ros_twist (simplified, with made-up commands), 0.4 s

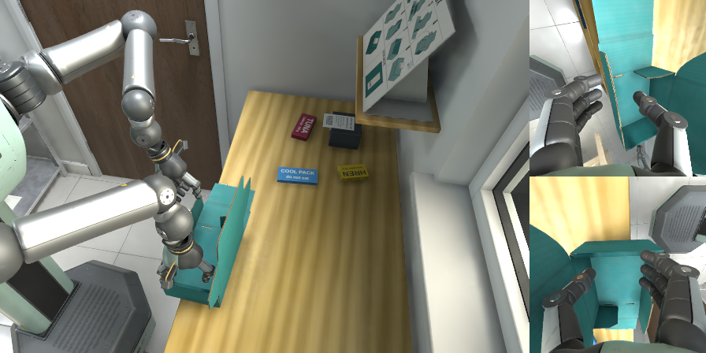R 596 17 920, -1 -1 -100, -100 -9 1, 67, tips 0 -43 145, 23 40 147, 0 42 148, -23 40 147. L 495 251 929, 38 -2 -93, 91 -16 38, 46, tips 0 32 145, 23 -30 146, 0 -31 146, -23 -31 147. Base. Camera 888 -352 1810, -17 63 -76, 96 27 1

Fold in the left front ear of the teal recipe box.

right_twist: {linear: {x: 0.001, y: 0.105, z: 0.008}, angular: {x: 0.00, y: 0.00, z: -0.07}}
right_gripper: {position: 0.065}
right_thumb: {thumb_x: 0.000, thumb_y: 0.000, thumb_z: 0.000}
right_index: {index_x: 0.000, index_y: 0.000, index_z: 0.000}
right_middle: {middle_x: 0.000, middle_y: -0.003, middle_z: -0.003}
right_ring: {ring_x: 0.000, ring_y: 0.000, ring_z: 0.000}
left_twist: {linear: {x: -0.101, y: 0.056, z: -0.019}, angular: {x: -0.27, y: 0.01, z: 0.43}}
left_gripper: {position: 0.046}
left_thumb: {thumb_x: 0.000, thumb_y: 0.000, thumb_z: 0.000}
left_index: {index_x: 0.000, index_y: 0.000, index_z: 0.000}
left_middle: {middle_x: 0.000, middle_y: 0.000, middle_z: 0.000}
left_ring: {ring_x: 0.000, ring_y: 0.000, ring_z: 0.000}
cmd_vel: {linear: {x: 0.000, y: 0.000}, angular: {z: 0.000}}
